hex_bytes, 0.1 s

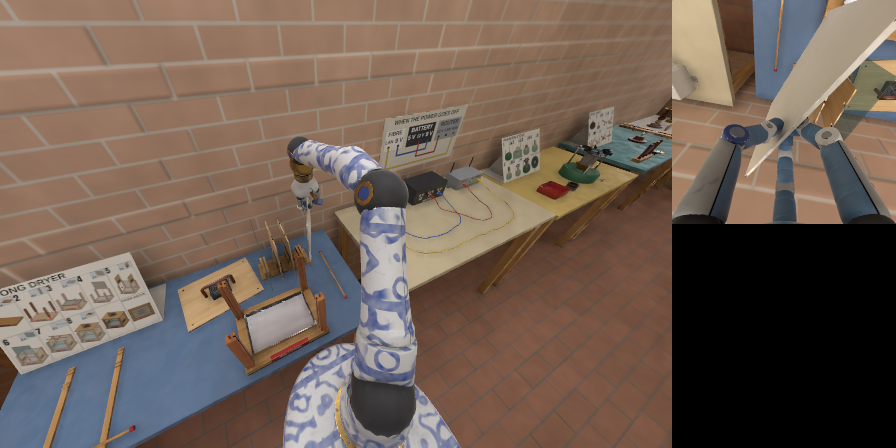R -109 510 668, -4 97 25, -100 -2 -9, 0, tips 0 -9 146, 5 5 146, -5 5 145. Base. Camera 1617, 0 67 74, 100 0 0

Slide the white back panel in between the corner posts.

87275B6DF83B8068F9BD6800800800800800800800800800800800800
